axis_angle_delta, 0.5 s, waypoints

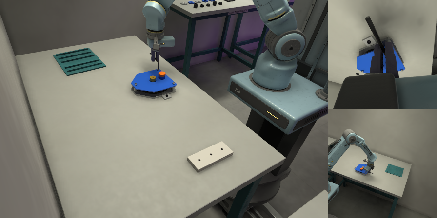R 449 -296 70, 2 3 -100, -96 27 -1, 5. Base. Camera 924 502 543, -44 -65 -62, -85 52 6

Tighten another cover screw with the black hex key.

position: -1.7 0.6 -0.1; rotation: 0.03 0.03 -1.00 21.0; gripper: 0.0
base: 0.0 0.0 0.0
